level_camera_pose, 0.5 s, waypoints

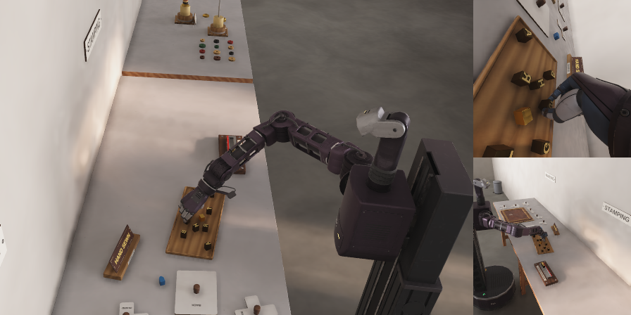R -55 1176 1273, -32 93 18, -53 -2 -85, 6, tips 13 26 104, 13 52 106, 5 37 59, -8 34 53, -18 33 48. Base. Camera 1983, 5 58 81, 100 -9 0
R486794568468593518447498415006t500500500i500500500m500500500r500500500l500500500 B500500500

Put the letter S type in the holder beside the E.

R486791568468593518447498415000t501508498i501492498m500500497r500500497l500501497
